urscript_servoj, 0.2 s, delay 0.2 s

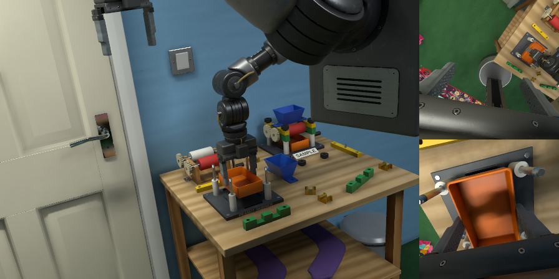R joints 76 2 -112 67 -64 -4 -3, 536 -60 77, 0 0 -100, -35 -94 0, 83. L joints 136 19 -129 88 -71 44 152, 556 226 518, 0 0 -100, 0 -100 0, 110. Torso joints 880. Base. Camera -236 743 611, 70 -63 -34, -70 -71 -12
servoj([1.3327, 0.0350, -1.9504, 1.1667, -1.1246, -0.0713, -0.0536]) # right
rq_move(62) # right
servoj([2.3778, 0.3230, -2.2589, 1.5389, -1.2310, 0.7657, 2.6496]) # left
rq_move(0) # left
set_torso([0.880])
set_base([0.000, 0.000, 0.0000])

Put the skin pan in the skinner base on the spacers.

servoj([1.2721, 0.0065, -1.9817, 1.0671, -1.0689, -0.0747, -0.1102]) # right
rq_move(72) # right
